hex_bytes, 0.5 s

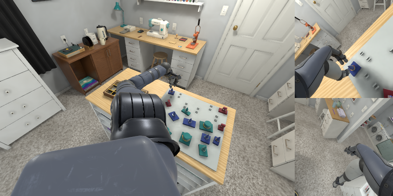R 459 249 -108, 0 100 0, 98 0 19, 96, tips 15 -12 123, 21 106 124, 4 106 125, -13 107 122, -28 104 102. L 197 595 705, 0 100 0, -74 0 -68, 21, tips 15 -29 125, 24 -65 125, 6 -65 125, -10 -40 66, -21 -39 59. Base. Head 79 46. Camera 1541, 0 72 69, 100 0 0

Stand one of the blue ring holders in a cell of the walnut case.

8008008008008008000008008008008008008008008008008008008008008008008217F198E815812803C84800800800800800800800800800800800800800800800800800800800800
